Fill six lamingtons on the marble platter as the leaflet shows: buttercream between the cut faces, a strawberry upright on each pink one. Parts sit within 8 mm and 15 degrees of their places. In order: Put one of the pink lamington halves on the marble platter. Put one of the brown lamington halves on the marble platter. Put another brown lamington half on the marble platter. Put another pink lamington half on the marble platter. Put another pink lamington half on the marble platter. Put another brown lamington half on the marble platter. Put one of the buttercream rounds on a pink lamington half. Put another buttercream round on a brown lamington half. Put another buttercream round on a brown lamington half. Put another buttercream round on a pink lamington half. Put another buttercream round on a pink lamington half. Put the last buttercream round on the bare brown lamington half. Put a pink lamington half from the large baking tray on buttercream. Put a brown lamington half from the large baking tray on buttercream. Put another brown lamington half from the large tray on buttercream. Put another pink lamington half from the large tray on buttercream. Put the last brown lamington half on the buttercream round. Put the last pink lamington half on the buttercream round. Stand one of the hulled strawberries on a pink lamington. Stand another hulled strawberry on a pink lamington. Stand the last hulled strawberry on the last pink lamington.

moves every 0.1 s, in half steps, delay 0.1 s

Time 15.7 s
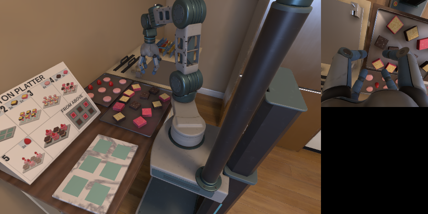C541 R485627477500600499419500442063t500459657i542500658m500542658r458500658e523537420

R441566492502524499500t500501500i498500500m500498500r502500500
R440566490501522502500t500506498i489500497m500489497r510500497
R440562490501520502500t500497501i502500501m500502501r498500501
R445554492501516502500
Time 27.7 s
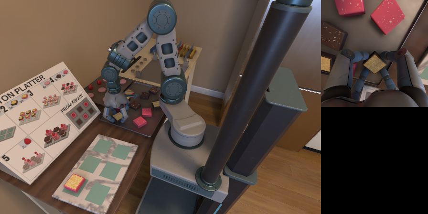C541 R450656407500600500428500431050t500466657i535500657m500534657r465500657e499538408

Rt500501500i496500500m500498500r504500500
Rt500499500i501500500m500500499r504500501
Rt500503499i497500499m500495499r502500500
R500496500t500507498i492500497m500490497r506500498
R500486500t500509497i489500496m500489496r508500496
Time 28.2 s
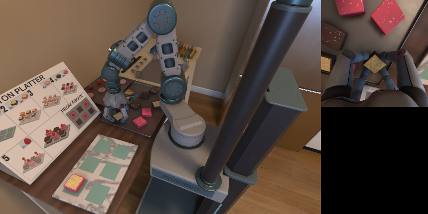C541 R450656407500600500428500431047t500467658i534500658m500533658r468500658e499538408

R500472491i490500497
R500460475500498500500t500507498m500490497
R499460448500494500500t500506498m500491497
R498470419500490500500
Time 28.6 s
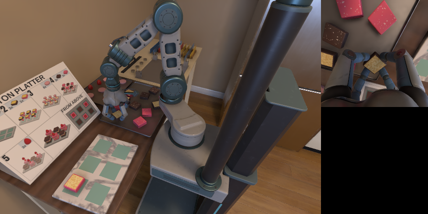C541 R450649404500600500428500430042t500470657i533500657m500531657r469500657e504537407

R497480401500488500500
R496486395500486500500
R497490396499484498500
R497492396499482498500
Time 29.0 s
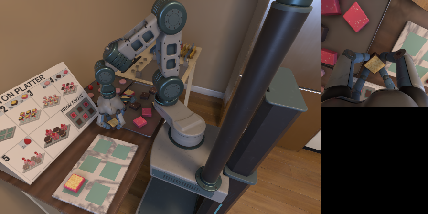C541 R450645383499600501435500424042t500470657i533500657m500531657r469500657e504536403

R496494395499480498500
R498496394498480501500
R499498395498478501500
R497496396498478501500
